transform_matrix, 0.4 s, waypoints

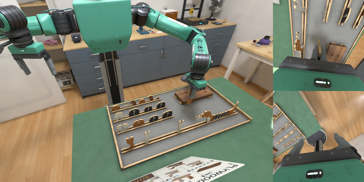R 427 -348 391, -1 0 -100, -39 -92 0, 110. L 593 355 168, 5 -1 -100, -100 0 -5, 6. Base. Camera 1040 -106 687, -74 23 -64, 32 95 -3
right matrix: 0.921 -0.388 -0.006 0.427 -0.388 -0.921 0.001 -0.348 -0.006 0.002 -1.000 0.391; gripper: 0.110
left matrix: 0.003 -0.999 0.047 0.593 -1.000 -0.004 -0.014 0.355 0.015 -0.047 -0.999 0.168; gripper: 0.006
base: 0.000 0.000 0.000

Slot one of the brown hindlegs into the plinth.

left matrix: 0.003 -0.998 0.067 0.530 -1.000 -0.004 -0.022 0.484 0.022 -0.067 -0.998 0.150; gripper: 0.000
